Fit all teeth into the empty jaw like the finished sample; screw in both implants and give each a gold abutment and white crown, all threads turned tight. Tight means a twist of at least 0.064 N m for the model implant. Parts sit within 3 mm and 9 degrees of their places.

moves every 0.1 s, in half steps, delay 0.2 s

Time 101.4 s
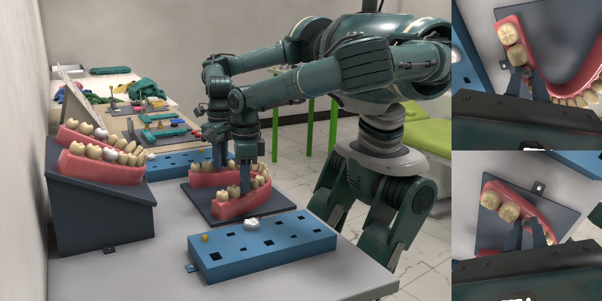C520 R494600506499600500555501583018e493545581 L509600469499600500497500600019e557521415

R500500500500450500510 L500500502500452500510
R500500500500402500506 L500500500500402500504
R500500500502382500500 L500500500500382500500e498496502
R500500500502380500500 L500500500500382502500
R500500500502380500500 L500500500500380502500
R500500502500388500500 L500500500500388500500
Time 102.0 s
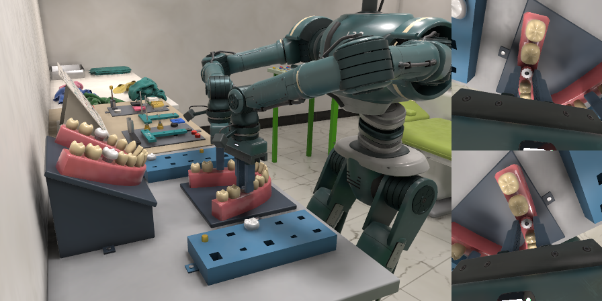C520 R494600506500600500479500598024e492542581 L509600470499600500428499569023e556521415

R500500500500430500500 L500500500500428500500
R500500500500474500500
hold
L500500500500500500500
hold
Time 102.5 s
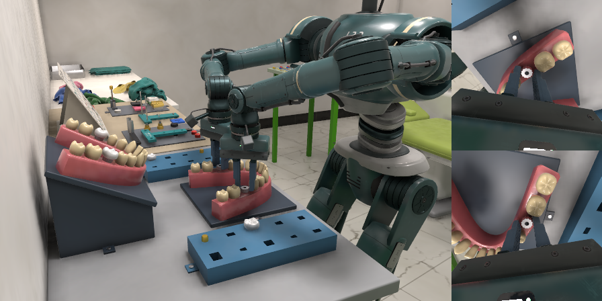C520 R494600506500600500432500573024e492540581 L510600470499600500402499522023e556521415

R500500500500508500488 L500500500500508500489
R500500500500550500500 L500500500500550500500e500496500
R500500500500594500500 L500500500500594500500
R500500500498614500500 L500500500500614500500
R500500500498620500500 L500500500500620498500
R500500500498620500500 L500500500500620498500e498500502
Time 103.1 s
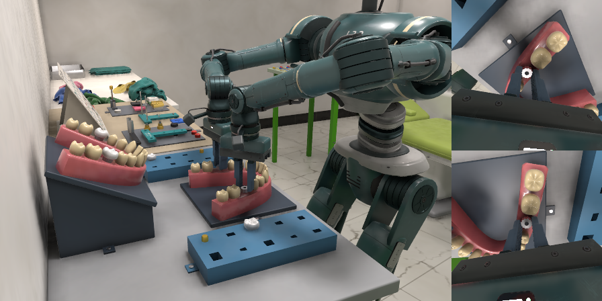C520 R494600506500600500472500596019e492542581 L510600470499600500422499563018e557521415

R500500500498612500504 L500500500500612498500
R500500500498570500500 L500500500500570500500
R500500500500526500500 L500500500500526500500
hold
hold
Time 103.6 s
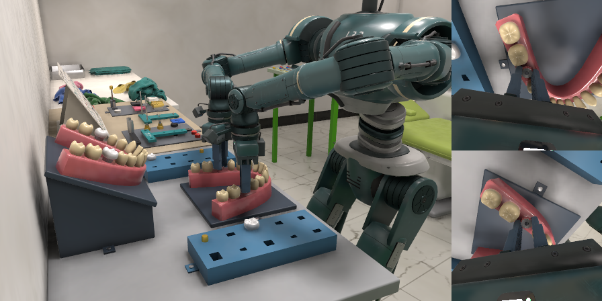C520 R494601506499600499554501584019e493545581 L510600469499600500497500600018e557521415

hold
hold
R500498500500450500510 L500500500500450500510
R500498500500402500504 L500500500500402500506e498494502
R500500500502382500500 L500500500500380502500
R500500500502380500500 L498500500500380502500
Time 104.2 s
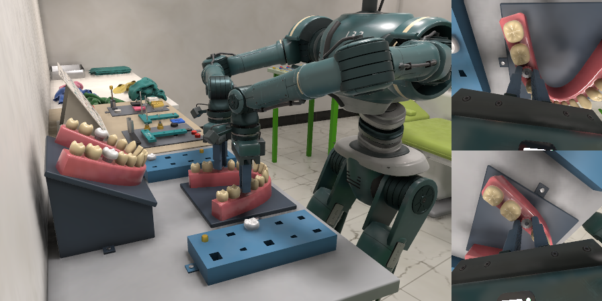C520 R494600506499600499523501597023e492543581 L510600469499600500464500593024e557521415

R500500500502380500500 L500500500500382500500
R500500502502388500500 L500500500500388500500
R500500500500430500500 L500500500500430500500e498496502
R500500500500474500500 L500500500500474500500
hold
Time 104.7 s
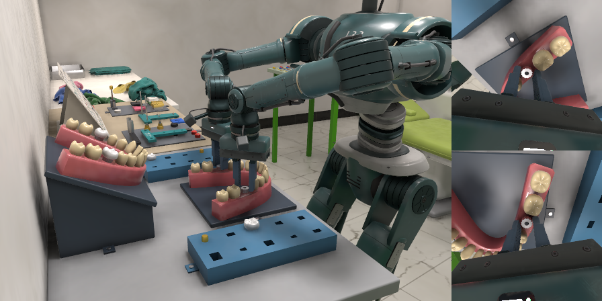C520 R494600506500600500434500575023e492540581 L509600469499600500403499524024e556521415

hold
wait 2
R500500500500548500489 L500500500500548500488
R500500500498598500500 L500500500500598500500
R500500498498618500500 L500500500500618500500
R500500500498620500500 L500500500500618500500
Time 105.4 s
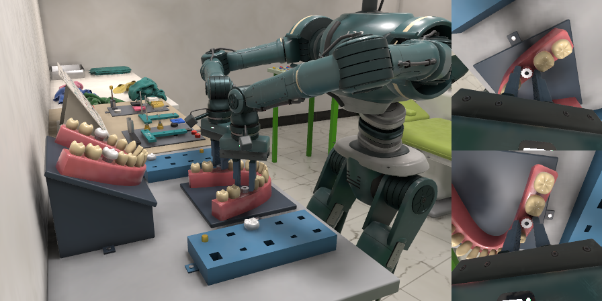C520 R494600506500600500452500588019e492541581 L509600470499600500410499544020e556521415

R500500500498620500500 L500500500500620498500e500498500
R500500500498612500500 L500500500500612498504
R500500500498570500500 L500500500500570500500
R500500500500526500500 L500500500500526500500
hold
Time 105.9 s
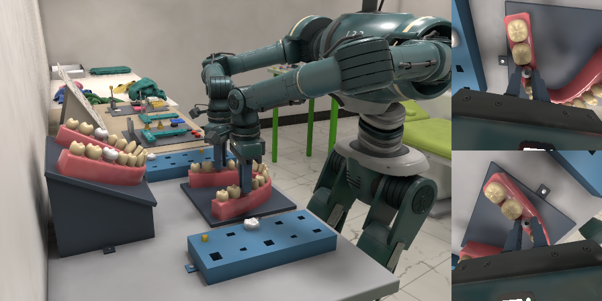C520 R494601506499600499551501586019e493545581 L510600469499600500492499600019e557521415

R500500500500500500500
L500500502500500500500
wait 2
R500500500500450500510 L500500500500452500510
R500500502500402500505 L500500500500402500505e498496502
R500500502502384500500 L500500500500382502500
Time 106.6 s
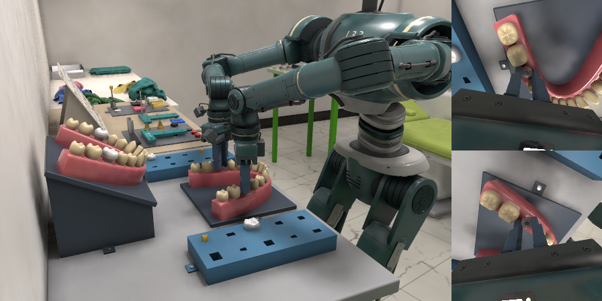C520 R494601506499600499543501590023e493544581 L510600469499600500484500599020e557522415

R500500500502380500500 L500500500500380502500
R500500498502380500500 L500500500500380500500e498500502
R500500500502388500500 L500500498500388500500
R500500500500428500500 L500500500500430500500
L500500500500474500500
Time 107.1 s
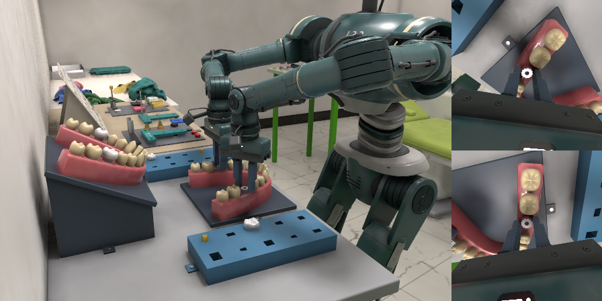C520 R494601506500600500441500581024e492541581 L509600469499600500406499533024e556521415

R500500500500496500500
hold
hold
R500500500500550500489 L500500500500550500488
R500500500500598500500 L500500500500598500500e500498500
R500500500498618500500 L500502500500618500500
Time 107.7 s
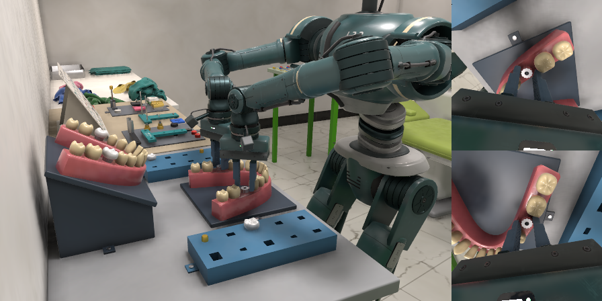C520 R494601506500600500435500576024e492541581 L509600469499600500403499526023e556521415

R500500500498620500500 L500502500500620498500
R500500500498620500500 L500502500500620498500
R500500500498612500500 L500502500500612498500
R500500500498572500500 L500500500500570500500e498498502
L500500500500526500500
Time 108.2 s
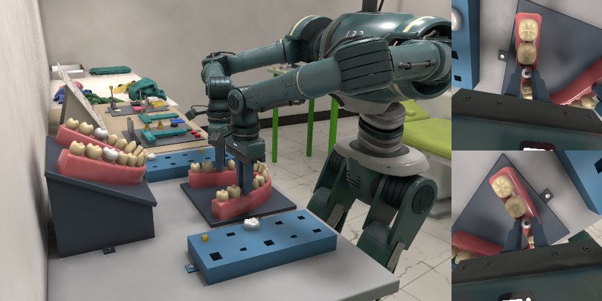C520 R494601506499600500536501593019e493544581 L509601469499600500477500597019e557522415

hold
hold
R500500500500450500510 L500500502500450500510
R500500500502402500505 L500500500500402502505
R500498500502384500500 L500500500500382502500e500496500
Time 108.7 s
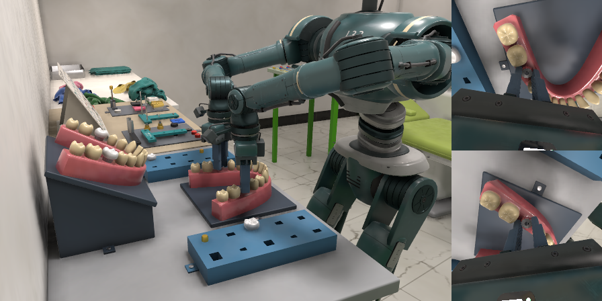C520 R494601506499600499551501586019e493544581 L509601469499600500494500600019e556521415

R500498500502382500500 L500500500500382500500
R500500502502380500500 L500502500500380500500
R500502500502388500500 L500502500500388502500e500500500
R500500500500430500500 L500500500500430502500
R500500500500474500500 L500498500500474500500
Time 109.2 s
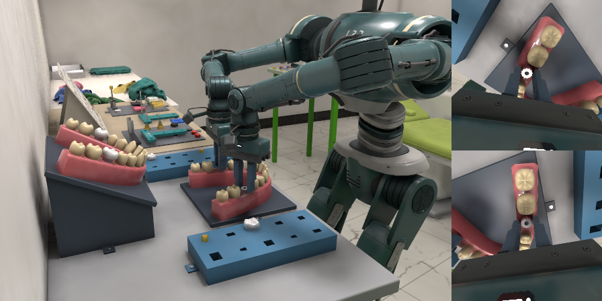C520 R494601506500600500449500586024e492540581 L510601469499600500409499542024e556521415

hold
hold
hold
hold
R500500500500550500486 L500500500500550500486
R500500500498598500500 L500500500500598500500
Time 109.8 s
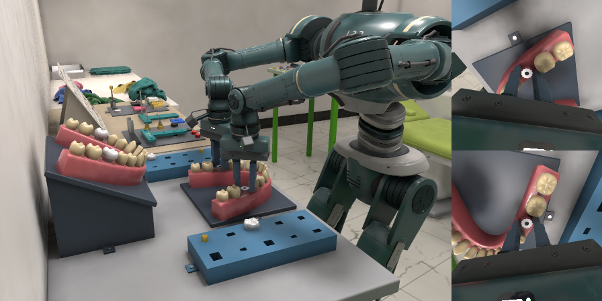C520 R494601506500600500432500573024e492540581 L509601469499600500402499522024e556521415

R500500500498618500500 L500502500500618500500
R500500500498620500500 L500502500500620498500e498498502
R500500500498620500500 L500502500500620498500
R500500500498612500500 L500502500500612498500
R500500500498572500500 L500500500500572500500
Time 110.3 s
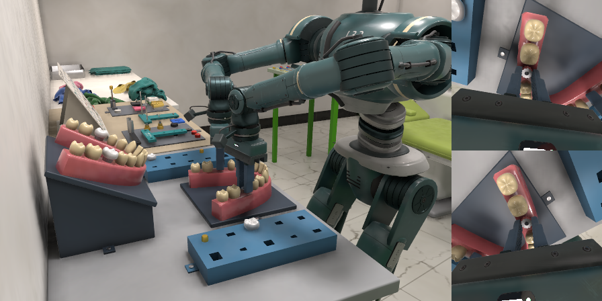C520 R494601506499600500526500597019e492544581 L509601469499600500466500594019e556521415

hold
L500500502500504500500
hold
R500500500500492500510 L500500502500492500510
R500500500500452500505 L500500500500452500506
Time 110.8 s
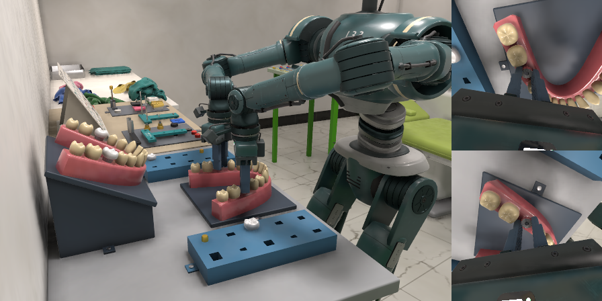C520 R494601506499600500555501584019e493545581 L509601469499600500497500600018e557522415

R500500500500406500500 L500500500500406500500e498494502
R500500500502384500500 L500500500500384500500
R500500500502380500500 L500500500500380502500
R500500500502380500500 L500500500500380502500
R500500502500390500500 L500500500500388502500
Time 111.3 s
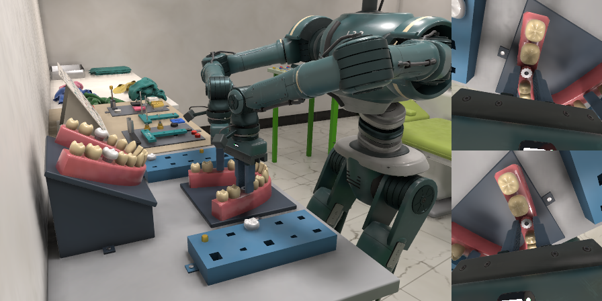C520 R494601506500600500479500598024e492542581 L509601470499600500427499569024e556521415

R500500500500430500500 L500500500500430500500e498496502
R500500500 L500500500500474500500
hold
R500500500500500500500
hold
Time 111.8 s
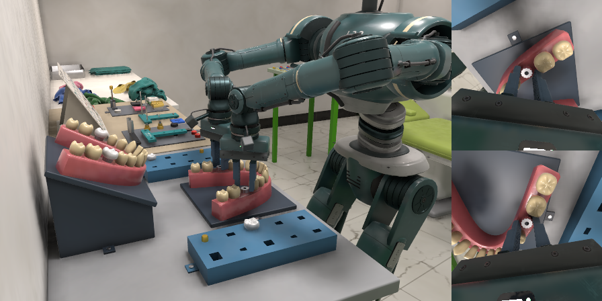C520 R494601506500600500432500573024e492540581 L509601470499600500402499522024e556521416

hold
R500500500500546500486 L500500500500546500486
R500500500500592500500 L500500500500592498500
R500500500498610500500 L500502500500610498500
R500500500498614500500 L500502500500612500500
R500500500498614500500 L500502500500614500500e500500500
R500500500498606500500 L500500500500608498500
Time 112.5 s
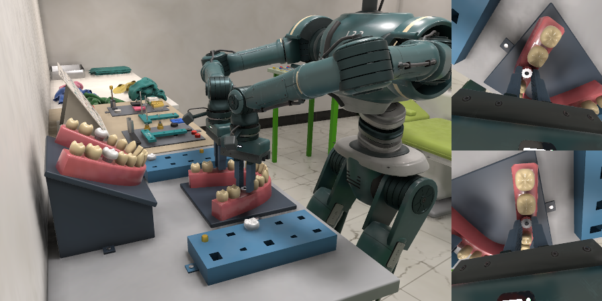C520 R494601506499600499489500599019e492543581 L510601469499600500434499575018e557522415

R500500500498574500500 L500500500500576498500
R500500500498540498500 L500500500500540500500
R500500500500516500500 L500500500500516500500
R500500500500506500500
hold
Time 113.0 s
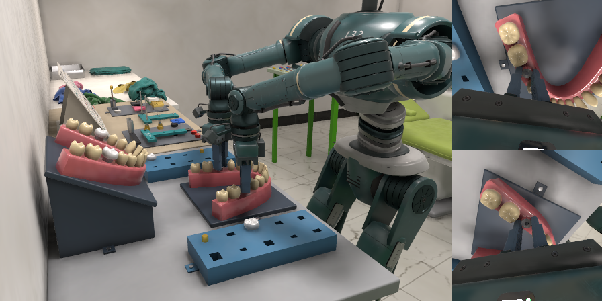C520 R494601506500600499554501584019e493545581 L510601469499600500497500600018e557522415

hold
R500500500500450500510 L500500502500450500510
R500500500500400500505 L500500500500402500506e498496502
R500500500502382500500 L500500500500382502500
R500500500502382500500 L500500500500380502500
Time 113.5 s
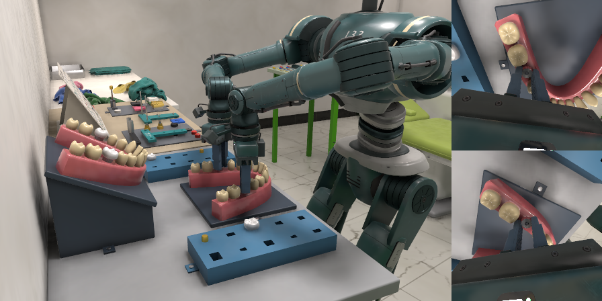C520 R494601506500600499533501594025e492544581 L510601470499600500474500596025e556521415

R500500500502380500500 L500500500500380502500e498498502
R500500502500388500500 L500500498500390500500
R500500500500428500500 L500500500500430500500
L500500500500474500500
hold
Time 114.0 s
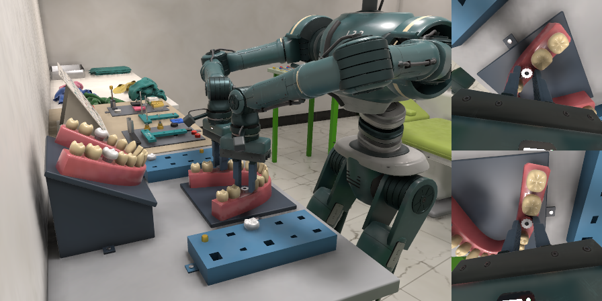C520 R494601506500600499436500577024e492540581 L510601469499600500404499527024e556521415

hold
R500500500500546500486 L500500500500546500486
R500500500498592500500 L500500500500592500500
R500500500498612500500 L500502500500612500500
R502500500498612500500 L500502500500612498500e498496502
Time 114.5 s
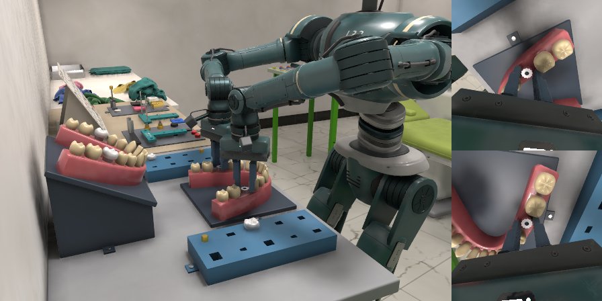C520 R494601506500600500450500587020e492541581 L509601469499600500410499543020e556521415

R502500500498612500500 L500502500500612498500
R502500500498606498500 L500500500500606498500
R500500500498576498500 L500500500500576500500
R498500500500542500500 L500500500500542500500
R500500500500516500500 L500500500500516500500
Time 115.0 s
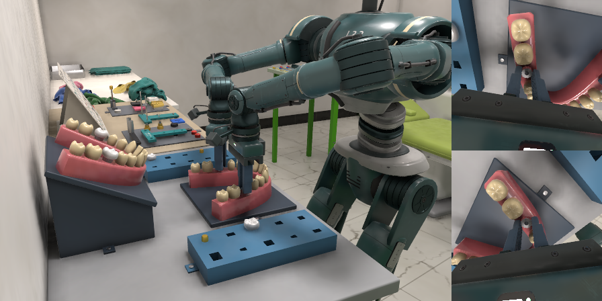C520 R494601506500600499545501589019e493545581 L510601469499600500486500599019e557521415

hold
R500500500500502500500
hold
hold
L500500502500456500510
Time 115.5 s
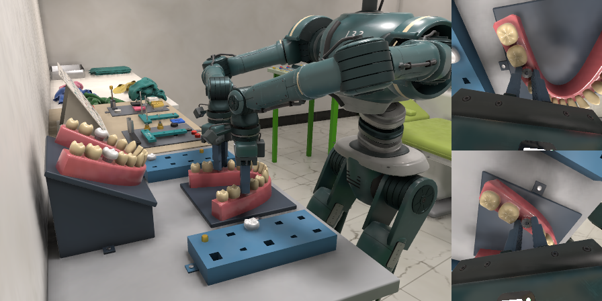C520 R494601506500600499555501584018e493545581 L510601469499600500497500600019e557522415

L500500500500412500505
L500500500500392500500e498496502
L500500500500398502500
L500500500500436502500
L500500500500476500500
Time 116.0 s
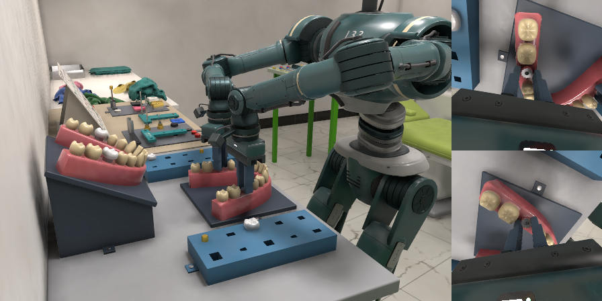C520 R494601506500600499555501584018e493545581 L509601469499600500441499580024e556521415

hold
L500500500
L500500500500508500486
L500500500500542500500
L500500500500580500500
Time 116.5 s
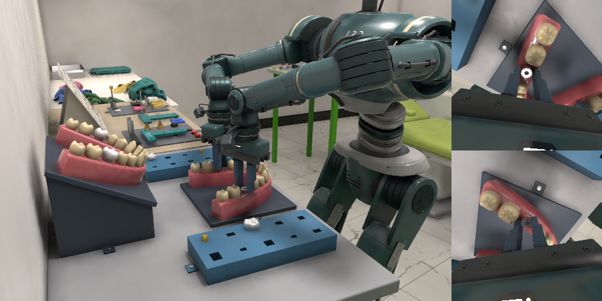C520 R494601506500600499555501584018e493545581 L509601469499600500427499568024e556521415

L500500500500598500500
L500500500500594498500e496496504
L500500500500566498500
L500500500500532500500
L500500500500512500500
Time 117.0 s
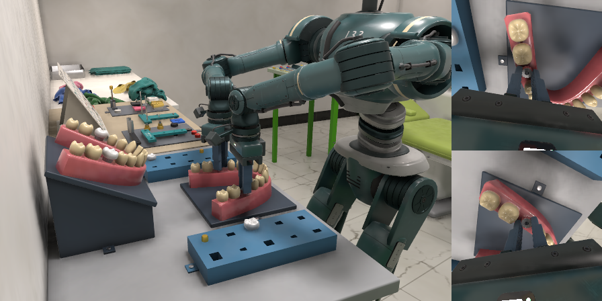C520 R494601506500600499555501584018e493545581 L510601469500600500489500599018e556521415

L500500502500506500500
hold
hold
R500500500500500500510 L500500502500502500510
R500500500500500500509 L500500502500502500509
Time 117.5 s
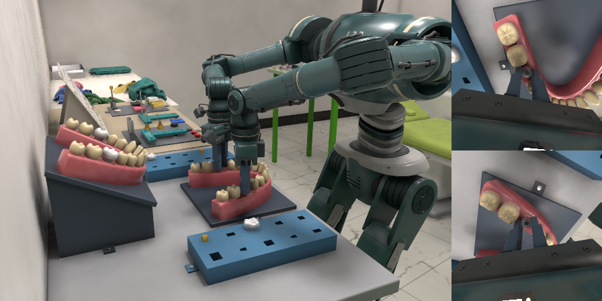C520 R494601506500600499555501584018e493545581 L510601469499600500497500600018e556521415

hold
L500500498500500500500
R500494500 L500494498
R500484500 L500484500
R500470500 L500472500
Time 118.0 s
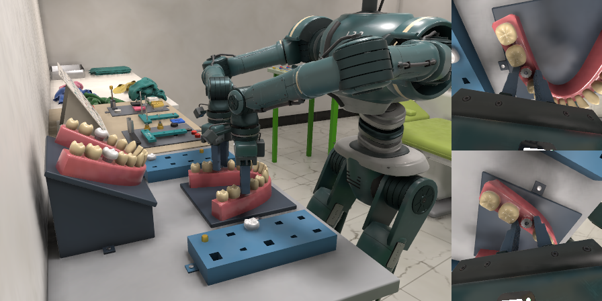C520 R494601506500600499555501584027e493545581 L510601470499600500498500600027e556521415

R500460500 L500462500
R497464510500502500500 L495464490500488500500
R491478529500504500500 L487476473500468500500
R484490546500506500500 L478490456500454500500
R481496556500508500500 L473496444500448500500
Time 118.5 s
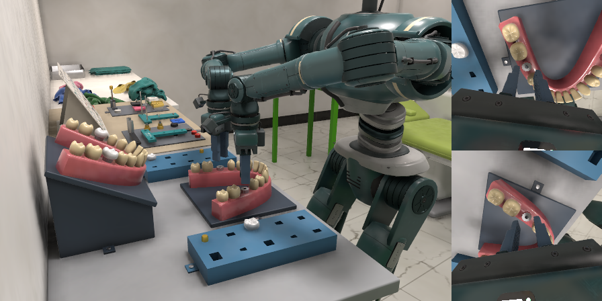C520 R494593508500600499556501583027e492541584 L509593468499600500491500600027e558517414

R480500564500508500500 L470500437500448500500
R478500568500508500500 L469500431500448500500
R477500571500508498500 L469500429500448500500
R477500573502506498500 L467500429500450502500e509498493
R477502573502506500500e522484564 L467502429500448502500
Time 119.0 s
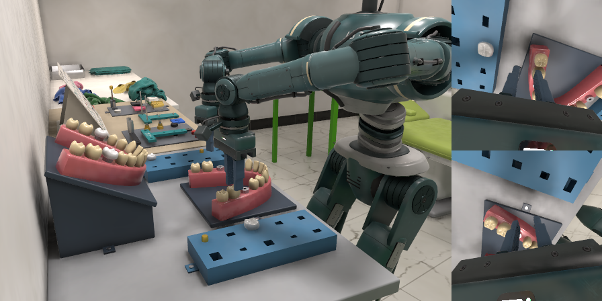C520 R488592524499600499561501579027e495540601 L501592452500600500446499584027e562518410

R477500571500508500500e526484562 L467500431500448500500
R476500569500508500500 L467500431498448500500
R480502564500508500500 L470500437498450500500
R483504556502508500500 L475502444500450500500
R485504548502506498500 L477504452500448500500
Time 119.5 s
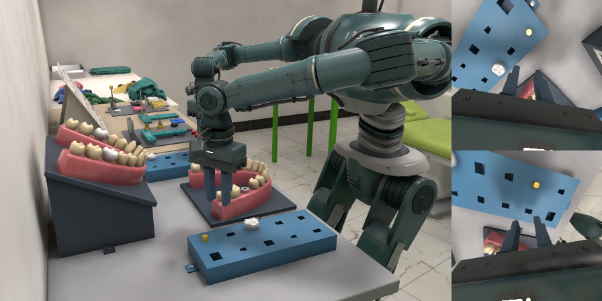C520 R482592543499600499567501575027e503537617 L492592433499600500413499550027e562519410

R488508537500506498500 L482506462498448500500
R491512527500508500500 L487510473498450500500
R495510515 L492510485500462500500
R499506506 L497506492500482502500
R500502502500502500500
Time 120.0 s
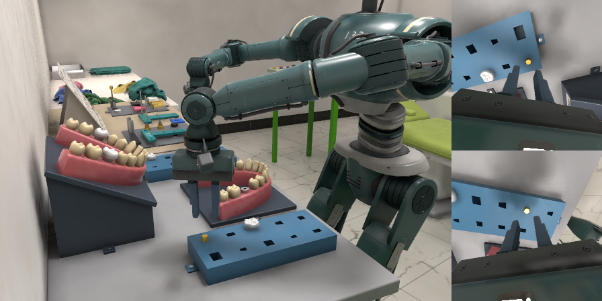C520 R479594554500600499571500570027e507537623 L488594423500600500400500505027e560521412

L500498500498500500500
hold
R500500498 L498500500500500500500
hold
hold
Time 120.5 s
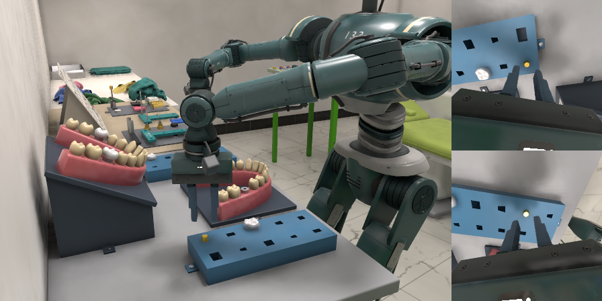C520 R479595554500600499572500569027e507537623 L487594422499600499400499500027e560521412

R498522500 L500522502
R498542500500498500500 L500544504502500500500
R498548500 L500550502
R500540500 L500540500
R500528500 L500528500
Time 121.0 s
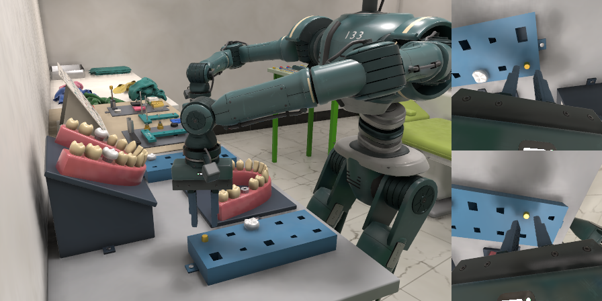C520 R479600554500600500572500570027e507539623 L487600422499600500400499500027e559525412

R500516500 L500518500
R500508500
hold
R500500500
hold
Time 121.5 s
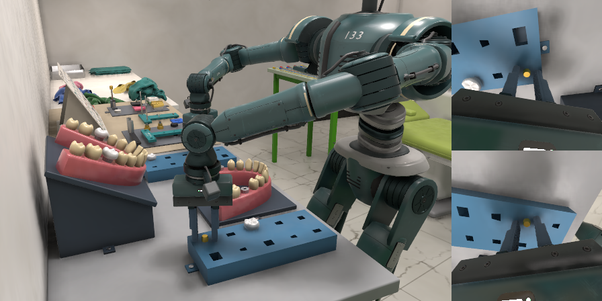C520 R479606554500600500571500570027e507541622 L487606422499600500400499500027e559527413

R500500500500500500482 L500500500500500500481
R500500500
hold
hold
R500498500 L500498500
R500486500500500500496 L500486500
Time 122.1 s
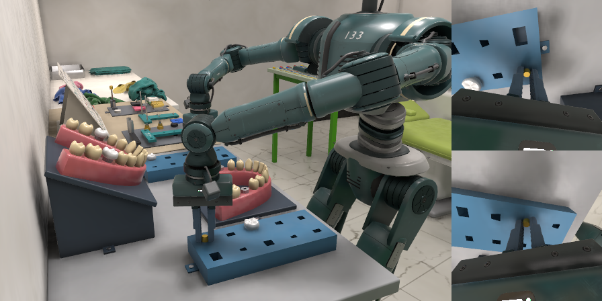C520 R479606554500600500571500570013e507541622 L487606422499600500400499500013e559527413

R500470498500496500500 L500470502500504500500
R501450492500476500500 L505450508500524500500
R506438479500456500500 L510436521500544500500
R517444450500446500500 L523444550500554500500
R527462421502444500500 L538464579502558500500e515468490
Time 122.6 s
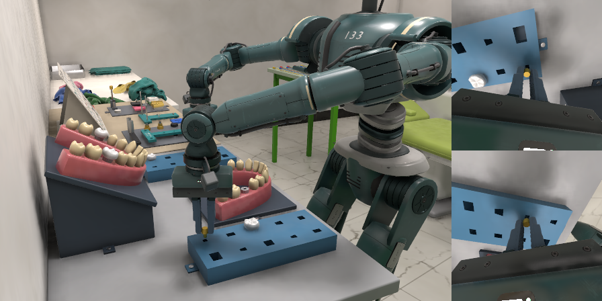C520 R479598553500600499563501578013e506538622 L488598424499600500401499512013e561522411

R533480402502442500500e454500424 L545484596502558498500
R534492396500442500500e457502414 L548494602500556498500
R534500396498444500500e463502405 L548500604500556500500
R534502398498444500500e471506406 L548500602502556500500
R531500407500444502500 L543500592502556498500
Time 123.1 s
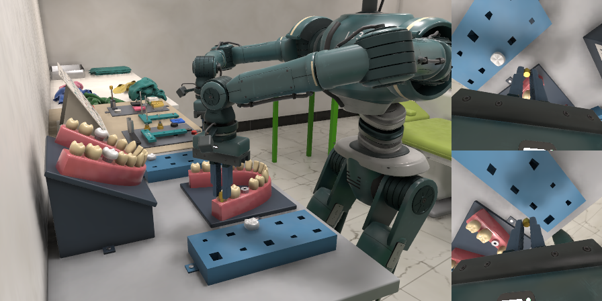C520 R487591530500600500514500599013e495538601 L498591446499600500420499561013e562516411

R526500419500444502500 L536500579502556498500
R522500438500442500500 L530502563500556498500
R516500456498448500500 L522500544500552500500
R508500477498468500500 L512500525502534500500
R501500492500488500500
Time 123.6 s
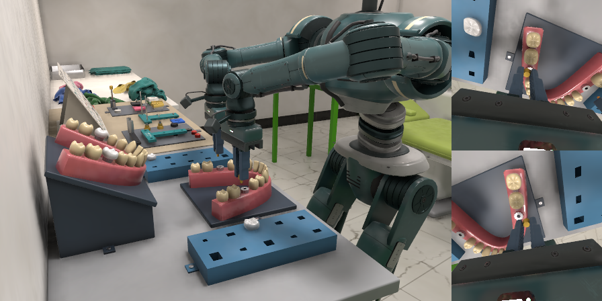C520 R494591508500600500462500593013e491538582 L509591468500600501462500592013e558516414

hold
hold
R500516502500500498500 L500516498
R500530502 L500528498498498500500
R500528500 L498528498
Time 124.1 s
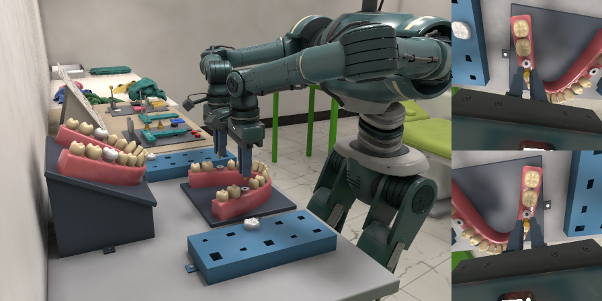C520 R494591506500600500454500589013e491539581 L510591470500600502471499596013e558517414

R500516500 L498516500
L500508500
R500502500
hold
hold
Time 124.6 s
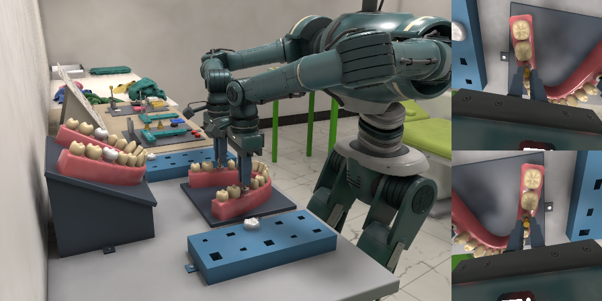C520 R494596506500600500454500589013e492541581 L509596469500600501470499596013e557519415

hold
R500502500 L502500500
L502502500500500502500
R500504500502500498500 L500504500
R500504500 L500504500
R502504500500500500500 L500504500
R500506500 L500506500
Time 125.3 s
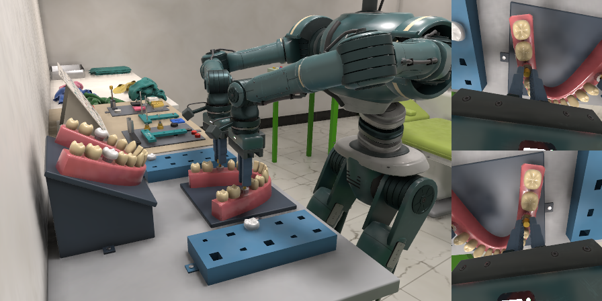C520 R494597506501600501454500589013e492541581 L509597469499600501470499596013e557519415

R500508500 L500508500
R500510500 L500510500
R500510500 L500510500
R500510500 L500510500
hold
